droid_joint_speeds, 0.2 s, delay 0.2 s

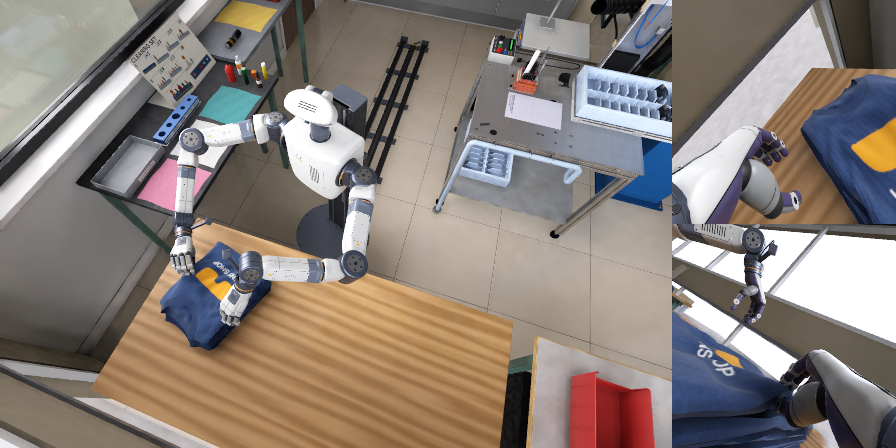R joints 92 40 -120 77 62 34 33, 705 -98 101, 47 65 -59, 35 48 80, 4, tips 16 40 123, 20 58 125, 4 59 125, -13 55 121, -28 56 109. L joints 88 33 -66 80 59 -85 41, 691 181 203, 0 0 -100, -100 1 0, 50, tips 14 -14 124, 21 -79 125, 4 -79 125, -13 -80 121, -28 -81 110. Torso joints 579. Base. Camera 703 627 1333, -36 -31 -88, -64 77 -1

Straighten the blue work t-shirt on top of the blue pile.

[-0.02, 0.03, -0.02, 0.00, -0.02, 0.05, -0.01, 1.00, 0.000, 0.000, 0.000, 0.000, 0.000, 0.000, 0.000, 0.000, 0.000, 0.000, 0.000, 0.000, 0.000, 0.000, 0.000, 0.00, 0.00, 0.00, 0.00, 0.00, 0.00, 0.00, 0.48, 0.000, 0.000, 0.000, 0.000, 0.000, 0.000, 0.000, 0.000, 0.000, 0.000, 0.000, 0.000, 0.000, 0.000, 0.000, 0.002, 0.000, 0.000, 0.00]
